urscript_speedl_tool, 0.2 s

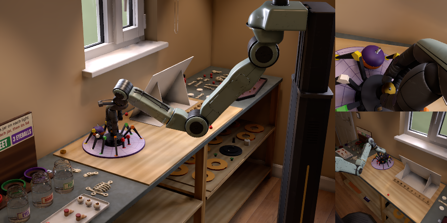R -242 892 2004, 0 100 -1, -33 0 94, 17, tips 20 38 148, 31 73 151, 8 74 149, -13 51 67. Base. Camera 979, 0 37 93, 100 -1 0

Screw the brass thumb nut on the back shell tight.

speedl(in_tool([0.001, -0.001, -0.004, 0.01, 0.01, 1.42]), a=5)
rq_move(251)
set_thumb([0.000, 0.000, 0.000])
set_index([0.000, 0.000, 0.000])
set_middle([0.000, 0.000, 0.000])
set_ring([0.000, 0.000, 0.000])
set_base([0.000, 0.000, 0.00])
